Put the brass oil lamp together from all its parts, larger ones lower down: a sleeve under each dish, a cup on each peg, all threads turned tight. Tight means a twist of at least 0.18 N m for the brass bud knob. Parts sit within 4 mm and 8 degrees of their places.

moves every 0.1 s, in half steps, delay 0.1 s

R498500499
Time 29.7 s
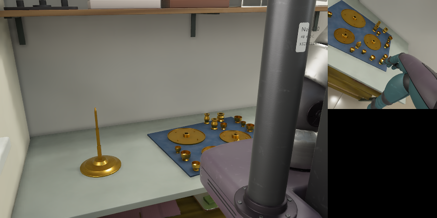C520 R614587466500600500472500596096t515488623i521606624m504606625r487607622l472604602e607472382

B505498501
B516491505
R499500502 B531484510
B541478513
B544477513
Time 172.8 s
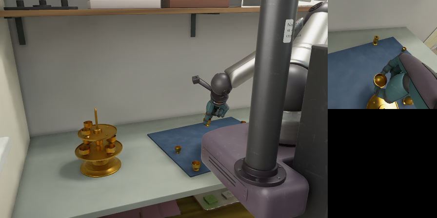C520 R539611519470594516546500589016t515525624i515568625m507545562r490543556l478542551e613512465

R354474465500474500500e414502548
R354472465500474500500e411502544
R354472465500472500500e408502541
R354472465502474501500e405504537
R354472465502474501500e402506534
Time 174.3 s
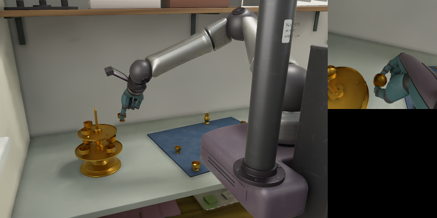C520 R455597500466594499496500600016t515525624i515568625m507545562r490543556l478542551e557515481

R452520486499490502500
R477514492
hold
hold
hold
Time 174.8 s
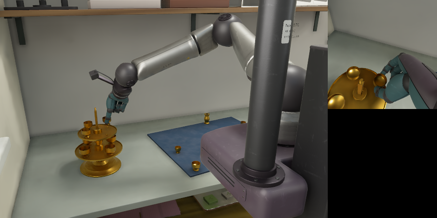C520 R443600497466594496489500599016t515525624i515568625m507545562r490543556l478542551e549519481

hold
hold
hold
R504498500
R506498501
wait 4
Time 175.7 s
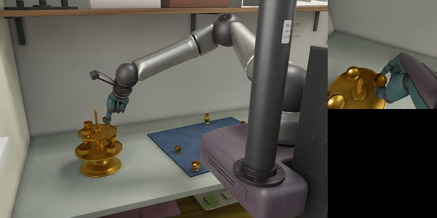C520 R444600497466594496489500599016t515525624i515568625m507545562r490543556l478542551e549519481

R502506496
R502514496
R502520496
R501518498
R503512499
hold
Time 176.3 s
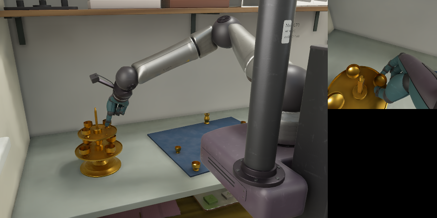C520 R443603497466594496488500599016t515525624i515568625m507545562r490543556l478542551e548521481

hold
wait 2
R503498499t501509498i501491498
Rt500503500i500497500
R503496499t500499500i500501500
Rt500497500i500503500
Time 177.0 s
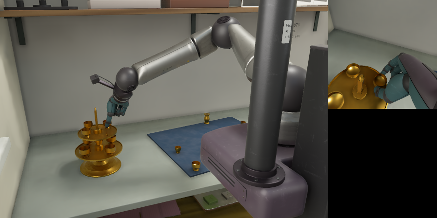C520 R443603497466594496489500599016t515525624i515568625m507545562r490543556l478542551e548521481

R503496499t500495500i500505500
R503492499t500494500i500507500m500499505r500498503l501498502
R503472497i500505500m500498507r500497504l500499503
R508452497m500498508r500499505l501498505
R526452491502504496500m499500506r500499503l500499503e518470495
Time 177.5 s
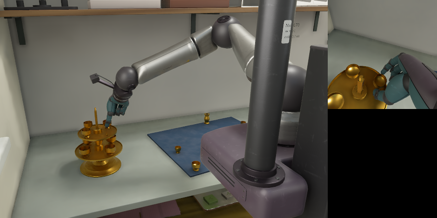C520 R443603497466594496489500599025t515519624i515575625m507544565r490542557l478541552e548520481

R548466484501510494500t500498500i500501500m499501505r500500502l501498503
R581496474500516489500r500500502l501499503
R606518467501520487500r500500502
R624534460500522485500r500500502
R632542457501524483500r500500502l500500501e540484498
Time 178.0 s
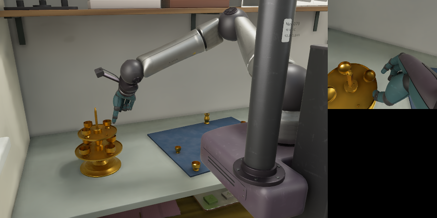C520 R453598494470595498495500600029t515516624i515577625m506543574r490541563l479539558e553514480

R634544458499524482500r500500502l500500501e539492500
R634546458499526482500r500500502
R634546458498526484500
R635546456498526484500
R636546459496524483500e535500500
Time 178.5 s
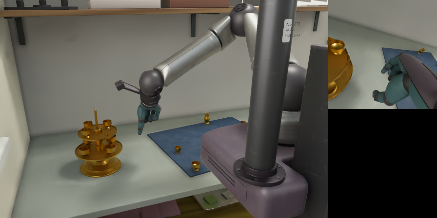C520 R478606486480598502511500599029t515516624i515577625m506543574r490540566l479539559e561512480

R636546459496524483500e535502500
R636546459495526482500e536508503
R634548458495526482500e533514504
R632548457495524482500e534518506
R627552459496524483500e531524509
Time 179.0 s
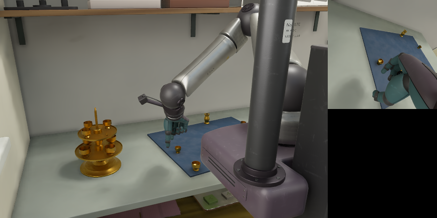C520 R504615478491600502528500596029t515516624i515577625m506543574r490540566l479539559e568512480

R606558467495520487500e521534511
R578560475496516489500e509542515
R546546485
hold
R509510495
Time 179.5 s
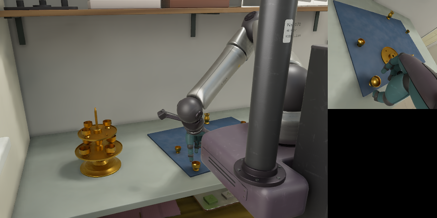C520 R524626473500600500540500592029t515516624i515577625m506543574r490540566l479539559e572518482

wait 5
R500500500
hold
hold
R501500498
hold
hold
R505514504
R508526512
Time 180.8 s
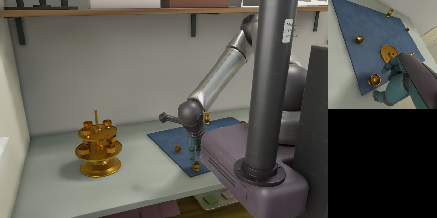C520 R525628472500600500540500592029t515516624i515577625m506543574r490540566l479539559e572519483

R509536515
R508538512t500505500i500495500
R506536507
R503532503i500495500
R502524501t500504500i500495500
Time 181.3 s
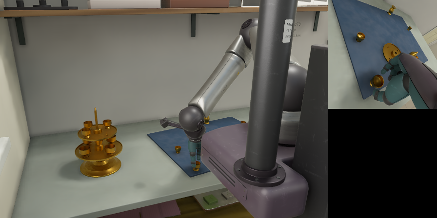C520 R526634475500600500540500592024t515519624i515574625m506543574r490540566l479539559e571523484

Rt500504500i500495500
Ri500495500
Rt500504500i500495500
Rt500501500i500498500
Rt501505499i501494499m500500499r500500499l500501499
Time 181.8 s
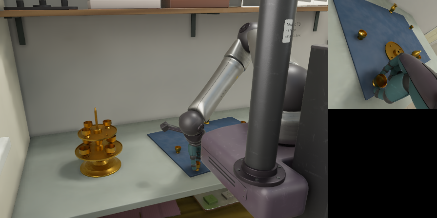C520 R526637475500600500540500592018t515523624i515569626m506543574r490540566l479539559e570526484

Rt501510498i501490498m500500497r500500497l500500498
Rt501511497i501489497l501500497
Rt501513497i501488497m500500497r500500497l501501497
Rm500500497r500500497l501501497
Rm500500497
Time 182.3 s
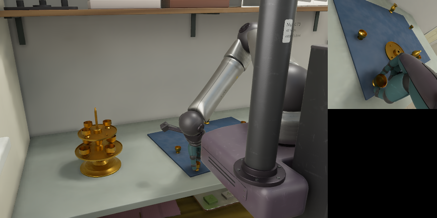C520 R526637475500600500540500592016t515525624i515567625m506544570r490540562l479540556e570526484

Rm500500497r500500497l500500498
R501494498
R498466499m500500497r500501497l500500498e514476493
R492436499e517450486
R464410502500494500500m500500497r500501498l500501498e507434479
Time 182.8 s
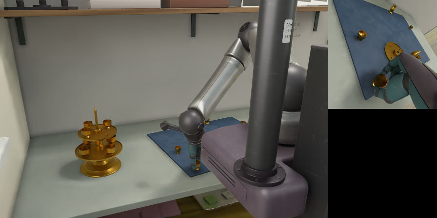C520 R526636475500600500540500592016t515525624i515567625m506544566r490541559l479540553e571525484

R434404502500486500500
R398414504500478500500m500501498r499501498
R374426504500474500500
R361436505500474500500l500501499e427478492
R356442505500472500500e424488493
